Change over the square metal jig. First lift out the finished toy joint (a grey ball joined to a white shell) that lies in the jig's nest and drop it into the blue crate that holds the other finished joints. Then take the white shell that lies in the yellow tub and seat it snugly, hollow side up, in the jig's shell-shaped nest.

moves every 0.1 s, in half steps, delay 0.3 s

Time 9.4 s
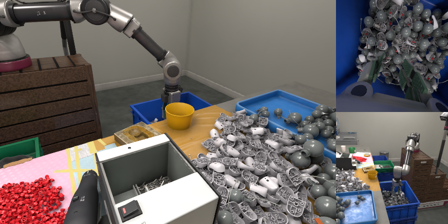C529 R509625460500600500557500418049

R498412501500478500500
R497396500500474500500
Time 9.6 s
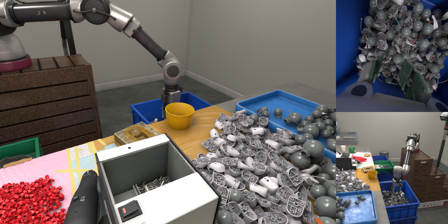C529 R509625460500600500558500418049

R496388498500472500500
R497384492498470501500
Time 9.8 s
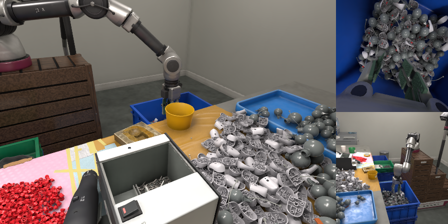C529 R509617460500600500563500422049

R500384483498466501500
R498392467500464500500
